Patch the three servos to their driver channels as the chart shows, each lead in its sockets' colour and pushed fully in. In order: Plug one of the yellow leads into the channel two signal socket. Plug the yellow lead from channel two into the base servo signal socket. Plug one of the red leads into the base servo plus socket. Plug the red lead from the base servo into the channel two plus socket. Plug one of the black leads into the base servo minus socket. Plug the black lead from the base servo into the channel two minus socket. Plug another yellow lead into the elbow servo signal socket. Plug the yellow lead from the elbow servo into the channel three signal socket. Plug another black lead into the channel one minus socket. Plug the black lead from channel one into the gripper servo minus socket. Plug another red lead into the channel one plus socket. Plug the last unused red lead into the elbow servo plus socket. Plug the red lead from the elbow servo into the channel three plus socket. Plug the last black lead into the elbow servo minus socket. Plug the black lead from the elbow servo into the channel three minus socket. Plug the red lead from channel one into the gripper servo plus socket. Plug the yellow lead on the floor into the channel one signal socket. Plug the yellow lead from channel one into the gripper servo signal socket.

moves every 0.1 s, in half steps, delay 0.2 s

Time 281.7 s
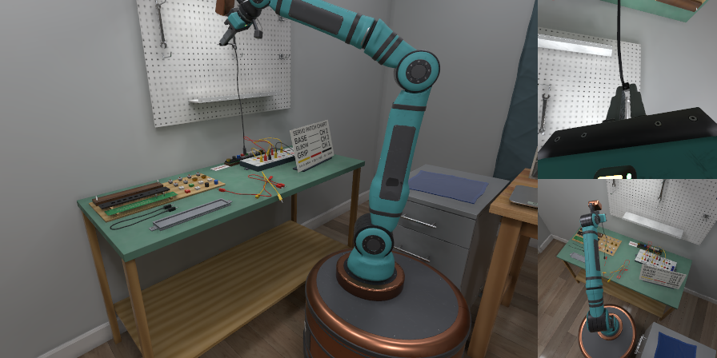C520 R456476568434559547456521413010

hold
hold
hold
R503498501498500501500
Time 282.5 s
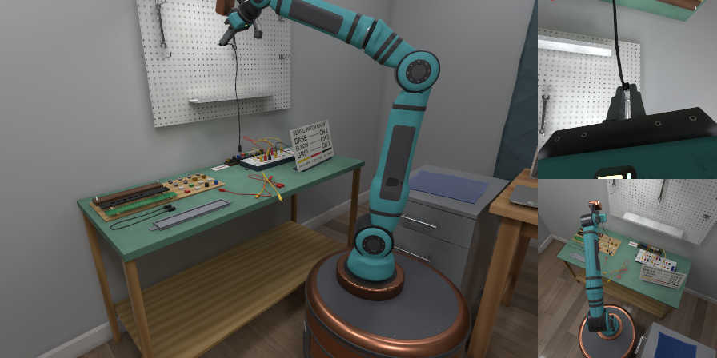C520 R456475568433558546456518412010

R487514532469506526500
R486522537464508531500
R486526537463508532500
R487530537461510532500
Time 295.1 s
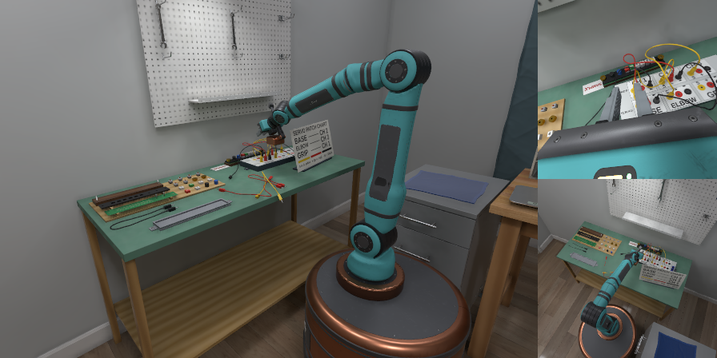C520 R485577637448552568578494563024

R463492458534464497500
R462494459536464497500
R461492459539466497500
R460494460539466495500
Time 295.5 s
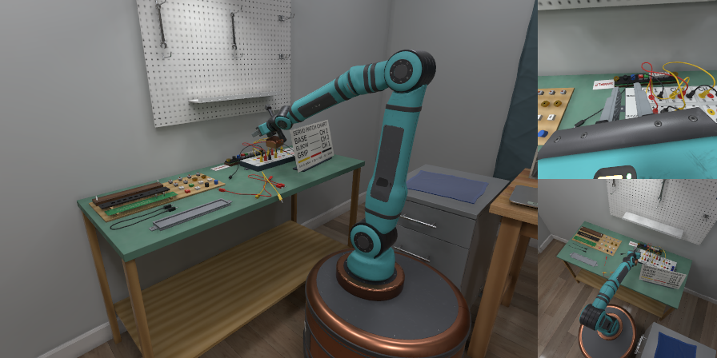C520 R479576630435540565562479575024

R461494461541466496500
R464494462540466496500
R464496463542468496500
R464494463541468496500
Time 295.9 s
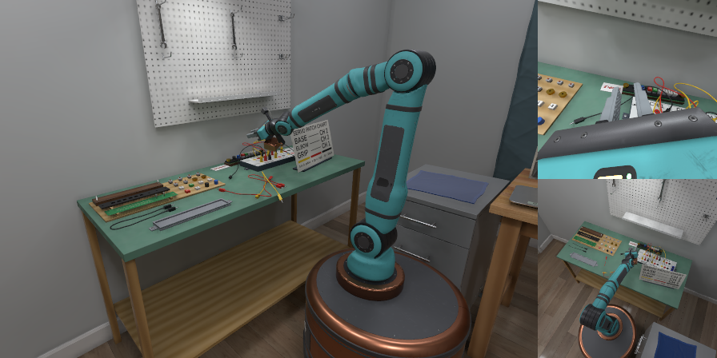C520 R472575624424529559547461579024

R464494462543470497500
R466494463542470496500
R465494463544472497500
R465494464544472498500
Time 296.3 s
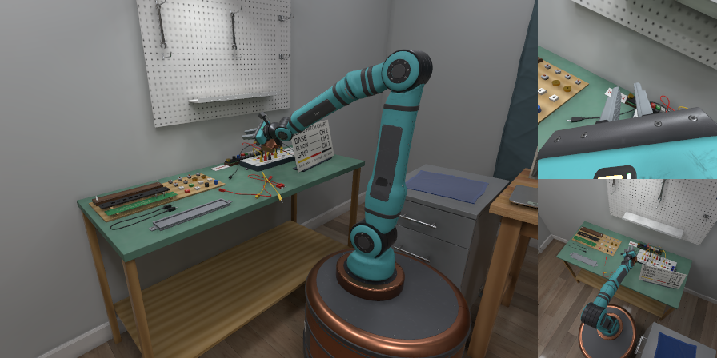C520 R466575618415518550532442575024

R465494466544472499500
R465496465544472498500
R467496466546472499500
R468494465546474500500
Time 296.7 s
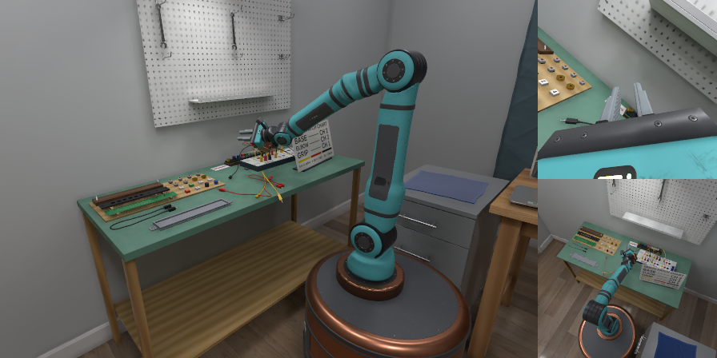C520 R461574613409508540520425563024

R468494465546474501500
R467494465546474502500
R468494466546474502500
R469494468546474502500
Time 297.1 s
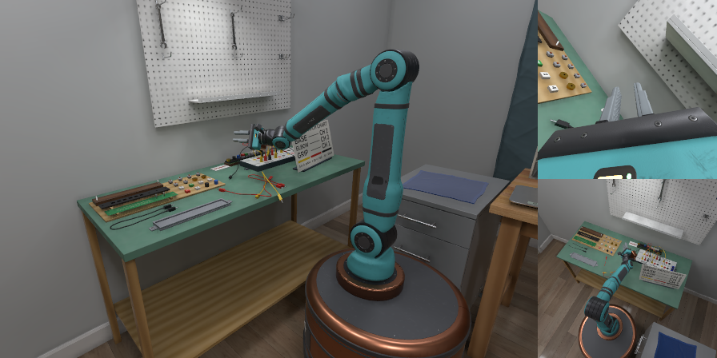C520 R455574608404500527512411544024

R469496468546474504500
R470494466546474504500
R469496467545474505500
R469494468544474507500
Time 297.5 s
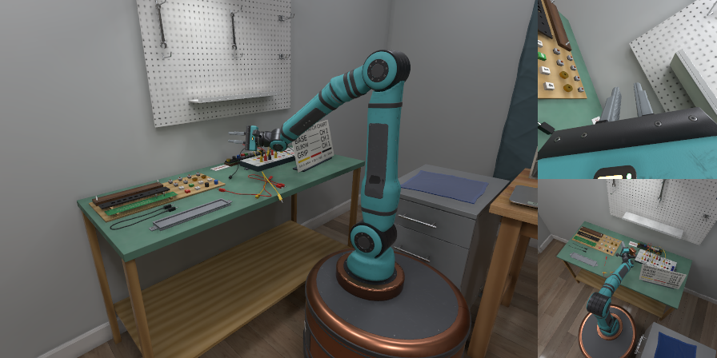C520 R450573602401494513509403521024

R470494468545474508500
R470496468546474509500
R472496468545474510500
R471498469544474510500
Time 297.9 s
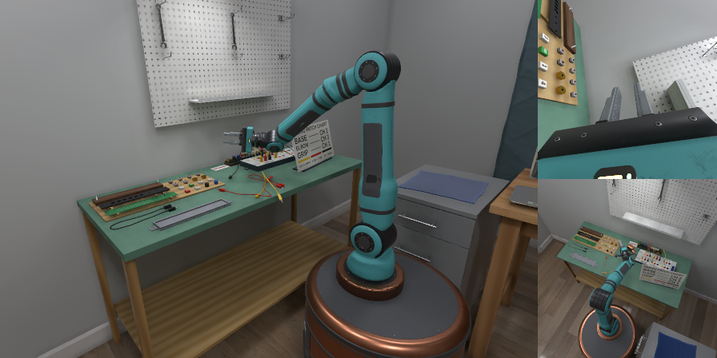C520 R445573597401490497510401498024

R470498471543474511500
R472500471544474511500
R471500470542472512500
R473502470541472513500
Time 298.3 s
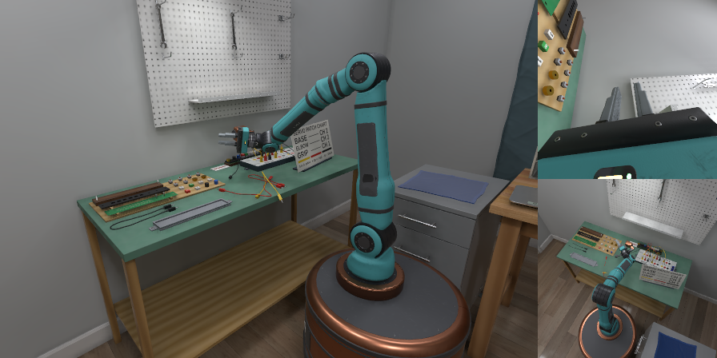C520 R440573593403487480517405475024

R473504471543472513500
R476510474543472513500
R480518479543472514500
R491526488541472513500
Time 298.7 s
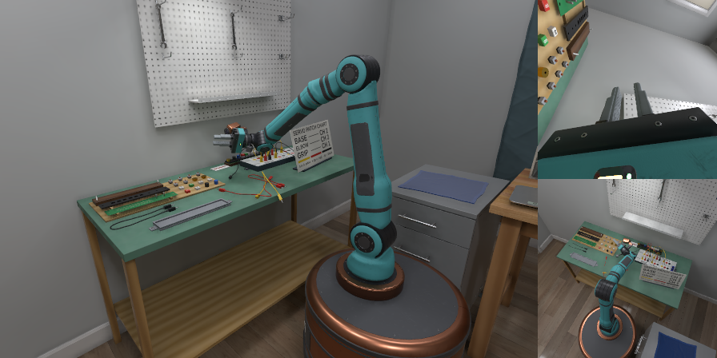C520 R435573588408488463529414457024

R503530499541472514500
R515530510543472514500
R524530518543474515500
R528526522543474516500
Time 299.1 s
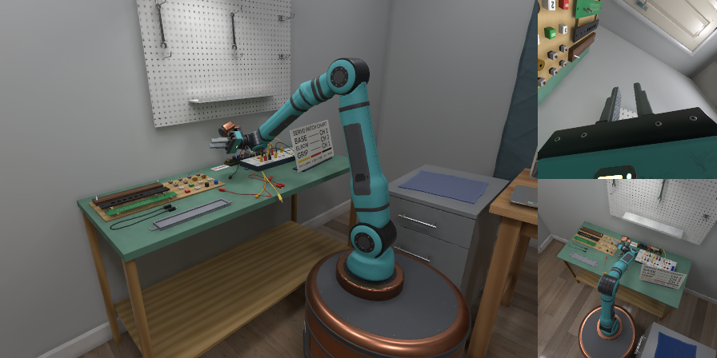C520 R433578586416492447542429444024

R528526523541472515500
R529524525542472514500
R528524525541470513500
R529522525541470514500
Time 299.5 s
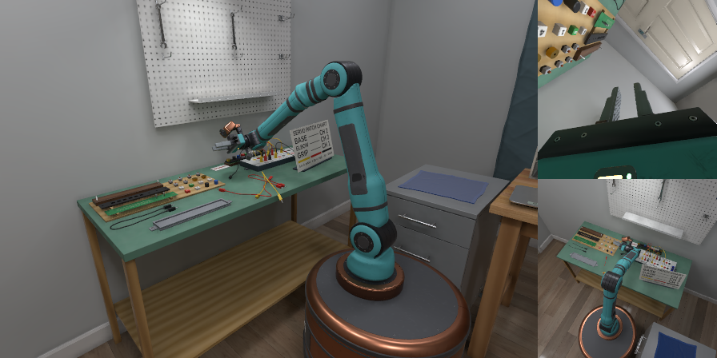C520 R437582590425500434556447436024

R527522524539468513500
R528524523540468513500
R525524523538466513500
R528522521538466511500
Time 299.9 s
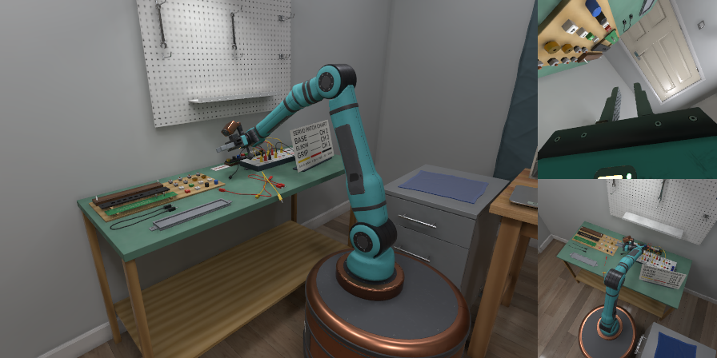C520 R441586594436511424570467437024

R527524522538464510500
R525524521536464510500
R525524521536462509500
R523526521533462507500
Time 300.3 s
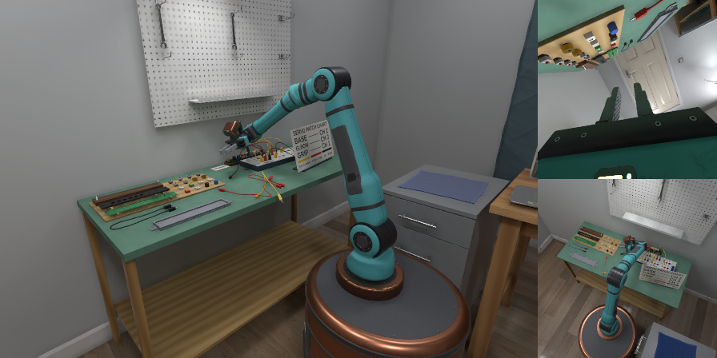C520 R446591598450524417583484446024

R523528519534460506500
R519530515532458506500
R514532511530456504500
R509536507529456502500
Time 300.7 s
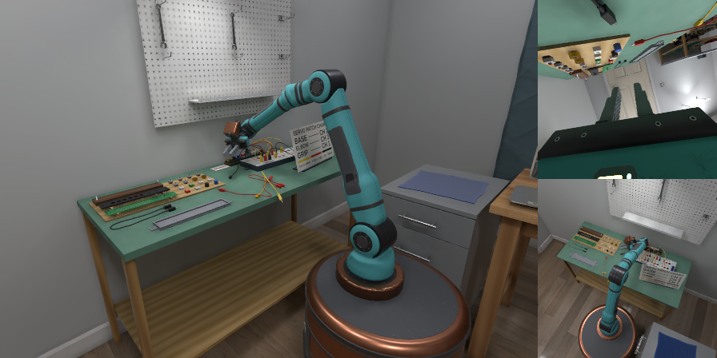C520 R449595601467538414593497463024

R505536503527456500500
R504536501525458500500
R502534500520462498500
R500534500514470498500
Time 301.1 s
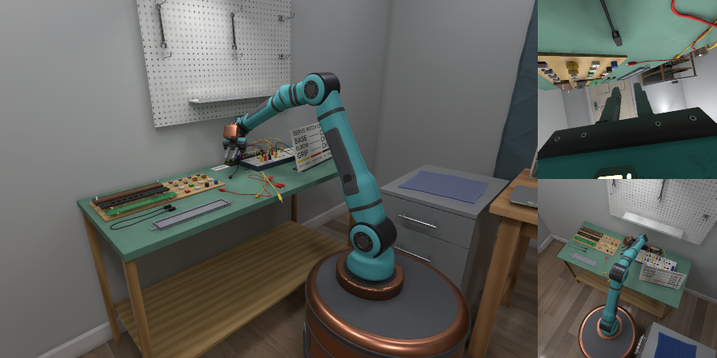C520 R451601602487552415599502486024

R500534500508480495500
R500530498502488496500
R502520498
hold
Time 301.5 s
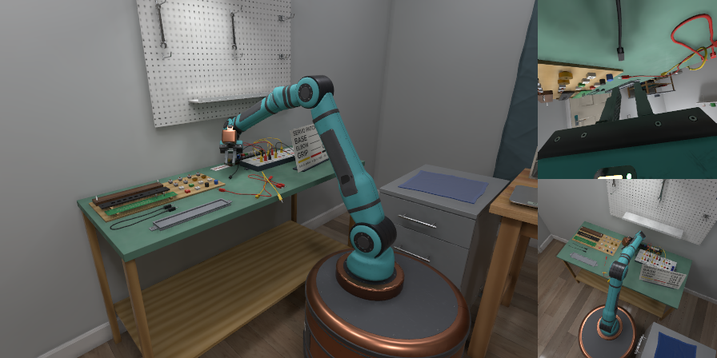C520 R450607603501558418600501502024

hold
hold
hold
R500518500
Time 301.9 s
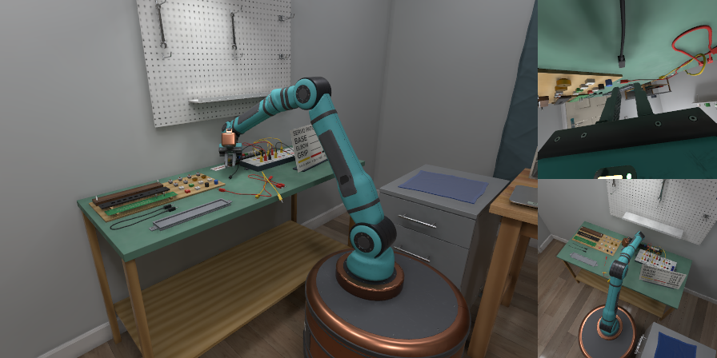C520 R451609602503558418600500504024

R500538500500498500500
R500552500498498500500
R502552498498496500500
R502544498
R502534498
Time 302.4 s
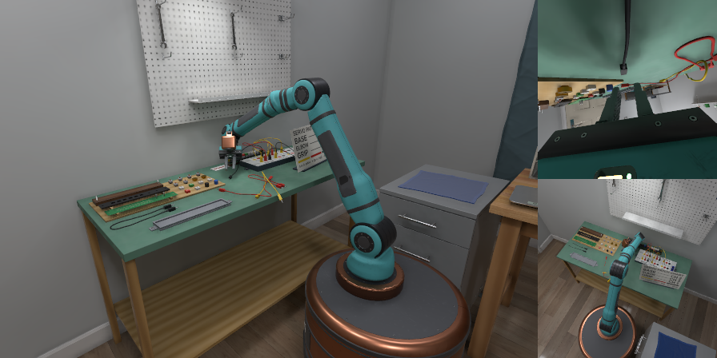C520 R450615603504557418600500504024

R502522500
hold
hold
hold
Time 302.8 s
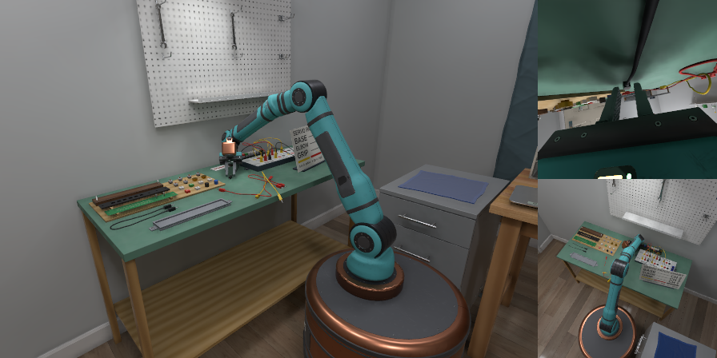C520 R450621602504557418600500506024

hold
R500498498500500500476
hold
hold
hold
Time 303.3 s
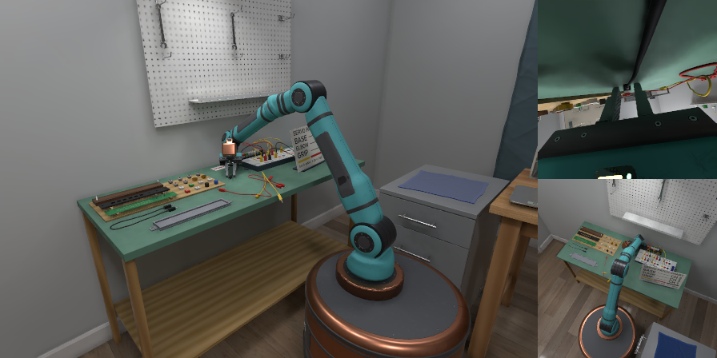C520 R450621602504557418600500506012

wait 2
R506480502502500500504
R510464506506502500500
R516450511516504501500
R518450513528506501500
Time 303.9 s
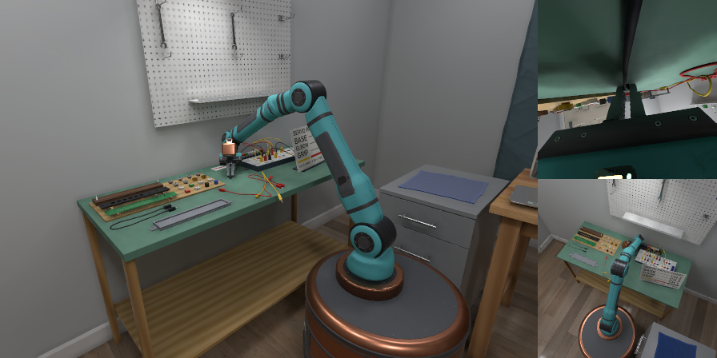C520 R451620603504557418600500505010

R520450514538508501500
R520452516546508501500
R522452516548510500500
R524452518550510502500
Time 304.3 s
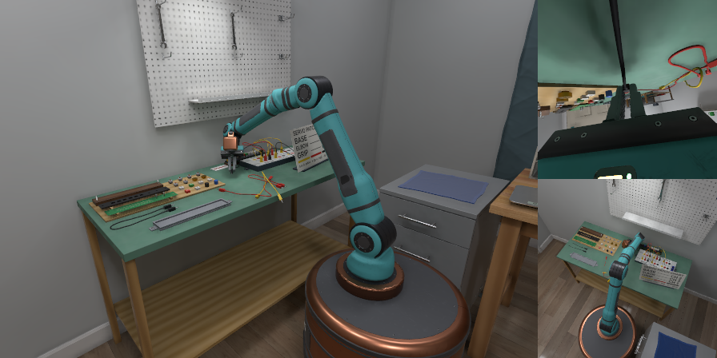C520 R453613605502569427600500502010

R526452520550512499500
R529448521550512499500
R529444525550512498500
R534438526550514497500
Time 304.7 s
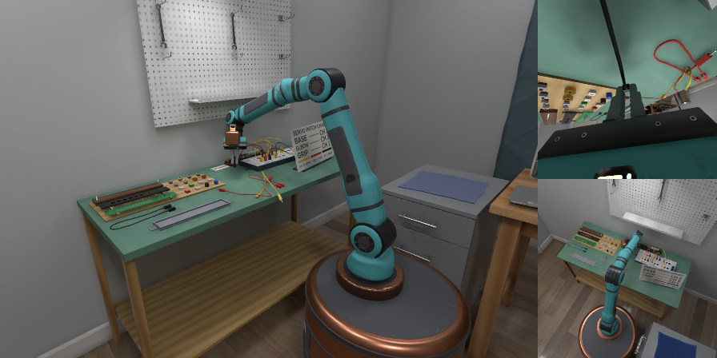C520 R457606608498585448600500496010

R538432529548516496500
R545422534546520494500
R553410542543522493500
R560398550541526492500
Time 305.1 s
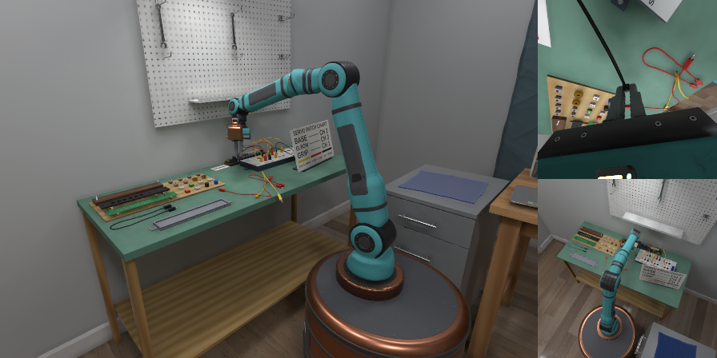C520 R462596612497596473599500488010

R567388555537528492500
R572384559535528491500
R574388566534526489500
R577396569538526487500
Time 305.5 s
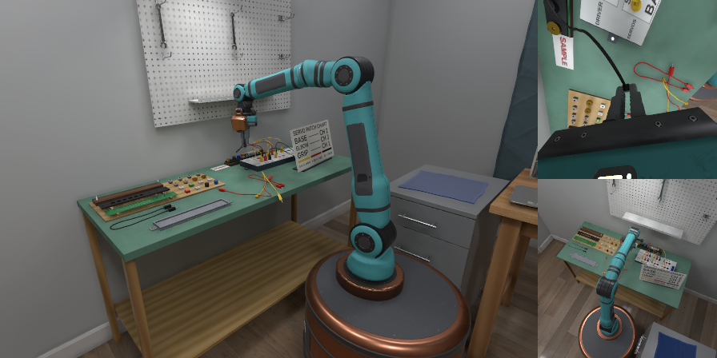C520 R471580620499600495597500474010

R576410576539524485500
R575424577542522482500
R572442581544518480500
R569458583543516479500
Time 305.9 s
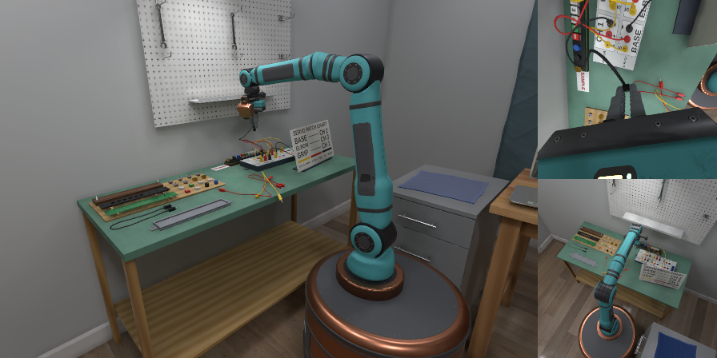C520 R483564632506599514592500461010

R567476586544514477500
R567488590544512476500
R568502597542512476500
R571512607536510478500
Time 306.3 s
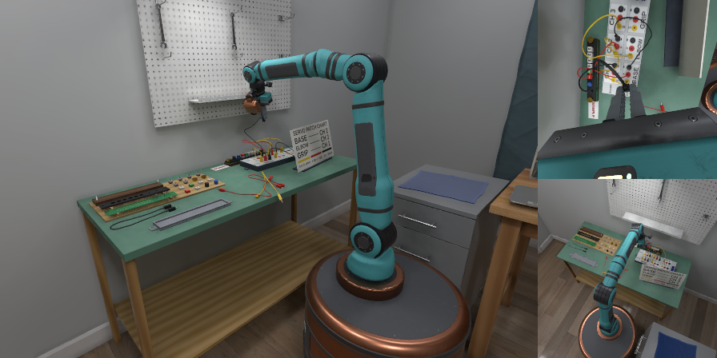C520 R494558645519591536588500453010

R574522612523506485500
R576526616
R579528618
R580528620503500498500
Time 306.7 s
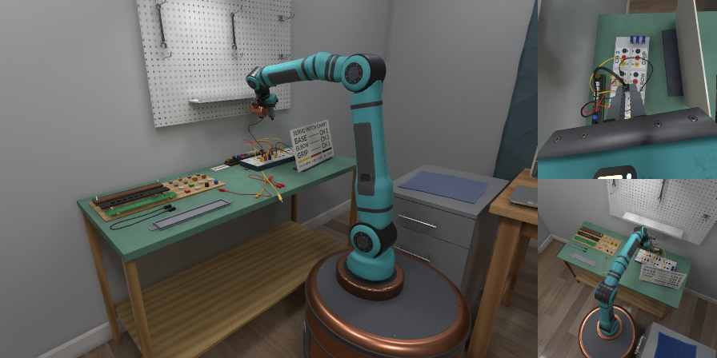C520 R505560662530581550586500448010

R582530619
R582532616
R585540608
R584554595
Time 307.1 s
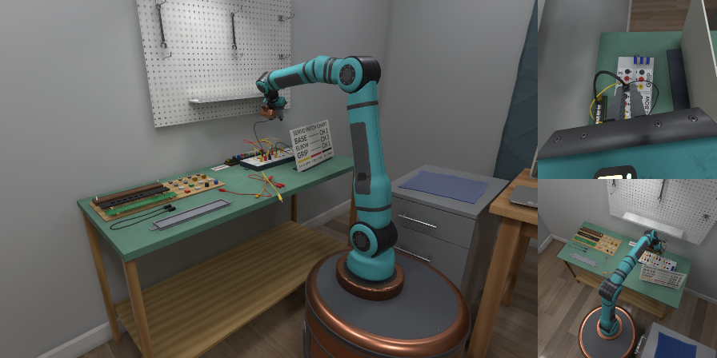C520 R517565681531580551586500448010

R577580557500500500500
R566602517
R550618478
R537622457
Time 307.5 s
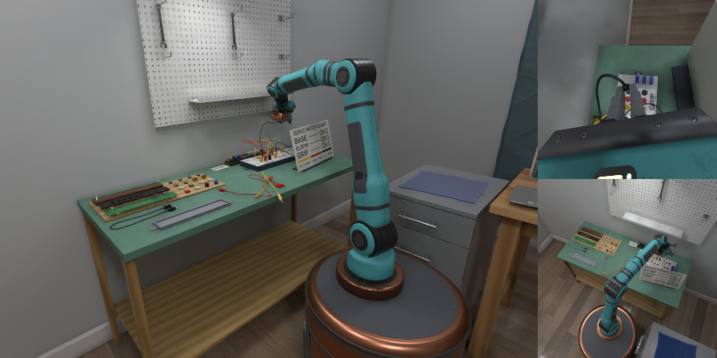C520 R530574695531580551585500448010

R522620459
R512612470
R506594483
R502574492
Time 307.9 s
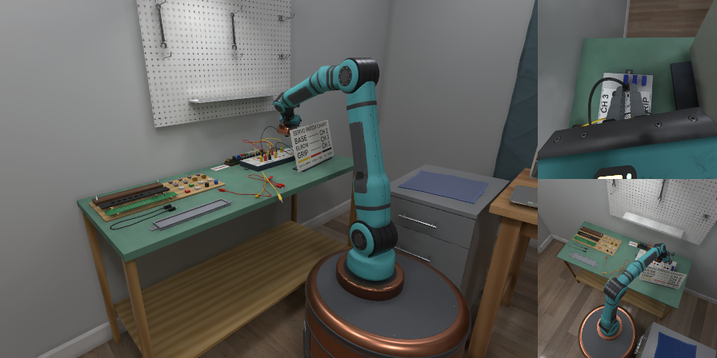C520 R536594690531580552586500448010

R501548495
R501528497
hold
hold
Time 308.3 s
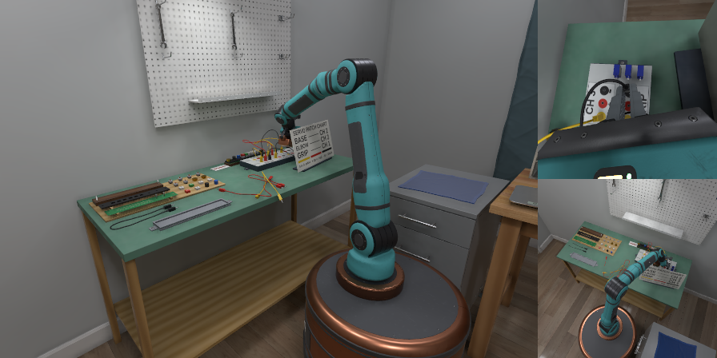C520 R536606689531580551586500448010

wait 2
R498498497500500500490
R498502497498500501500
R498506497
R498508497
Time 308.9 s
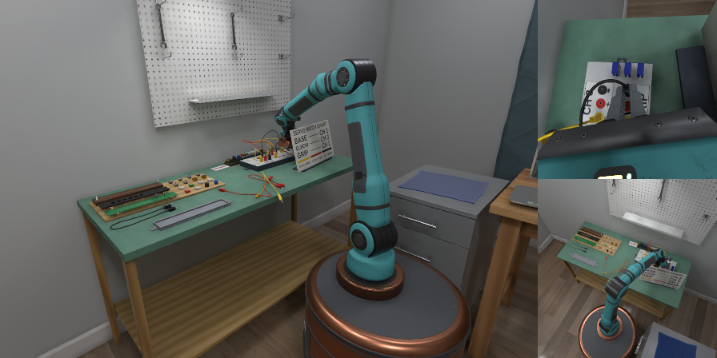C520 R536607689531580551586500448010

R501510497
R501512497
R501512497
R501514497
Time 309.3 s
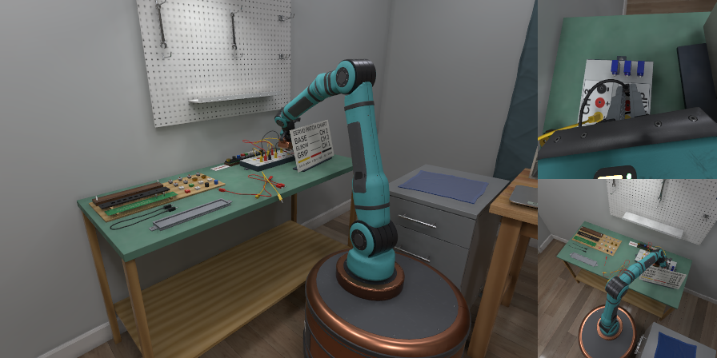C520 R536608689531581550586500448010

R502516499
R502518499
R502518499
R502520499
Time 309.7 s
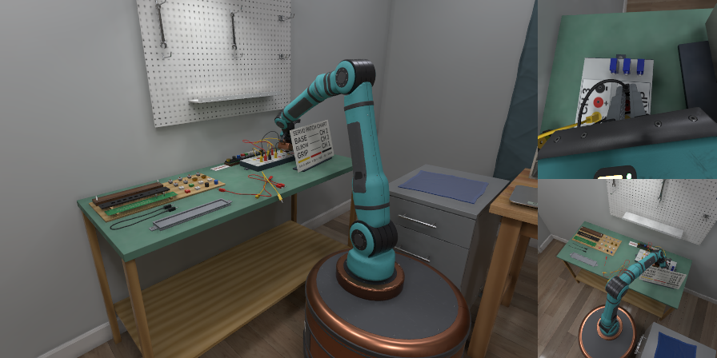C520 R536610688531581551586500448010

R502522499498500501500
R502524499
R502524499
R500498500500500500500
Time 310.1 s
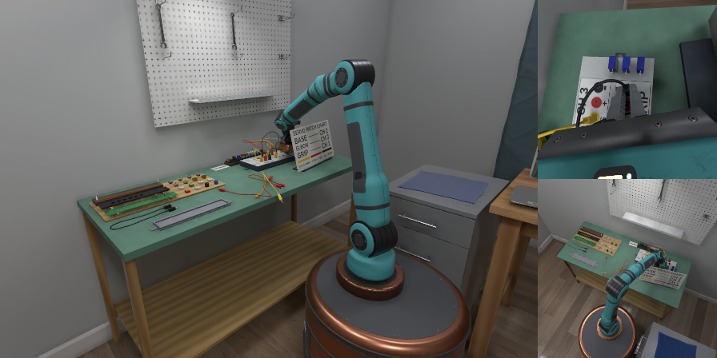C520 R536612688531580551586500448010

R500498500498500501500
hold
R502498499
hold
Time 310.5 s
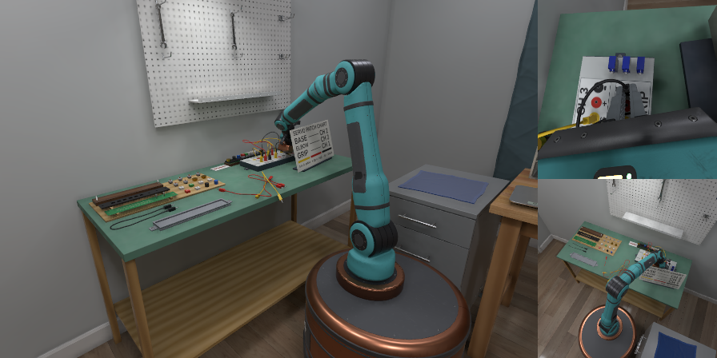C520 R536612688531580551586500448010

hold
R502498499500500500510
R502498499500500500509
hold
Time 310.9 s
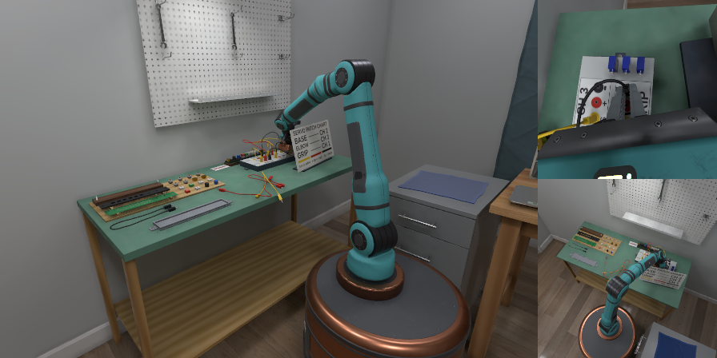C520 R536612689530581551586501448020

hold
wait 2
R495478491501500502500
R491456484504498502500
R487426473510496506500
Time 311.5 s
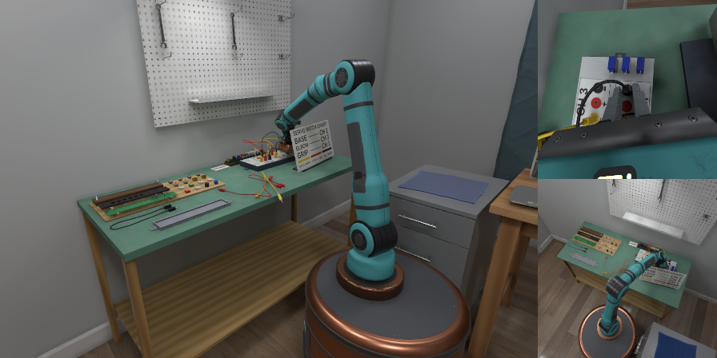C520 R536612689530581551586501448019

R486402464513496506500
R483384454517494509500
R480372449518494511500
R480370443517492511500
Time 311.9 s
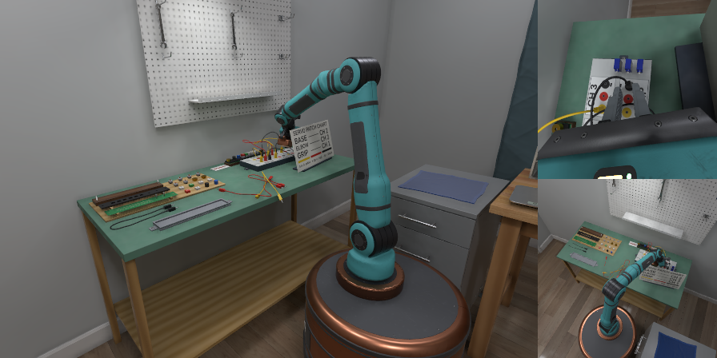C520 R534598684527578556587506450019

R477370437517492511500
R476374429516490509500
R475376421513490507500
R473384413504488505500
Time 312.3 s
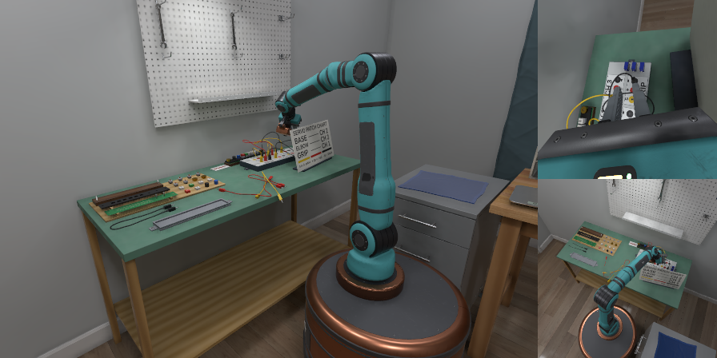C520 R530578674519574564588516455019

R471390405499486503500
R468402396491482500500
R466412386484478498500
R464430379476474494500
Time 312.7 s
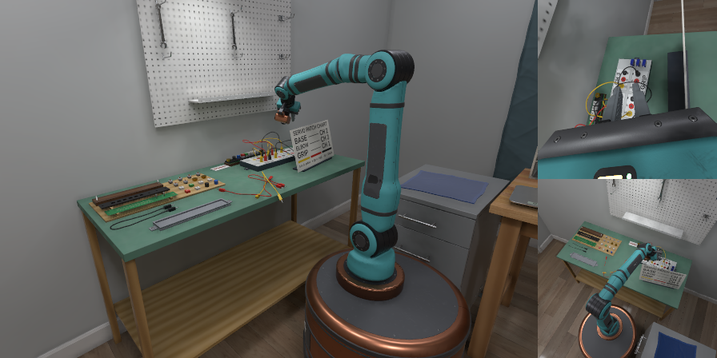C520 R526560660513573567591518462019

R462444375469472492500
R462464376465470491500
R464482381464468490500
R469496388462468489500
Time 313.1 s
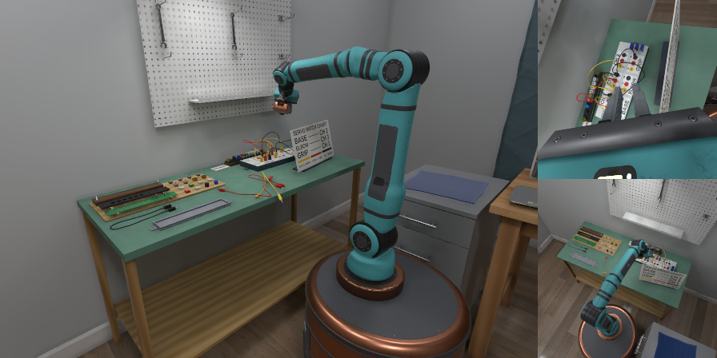C520 R520551641507582557596510474019

R471510396461468490500
R475522403459468489500
R475530408460468489500
R480536414461468488500
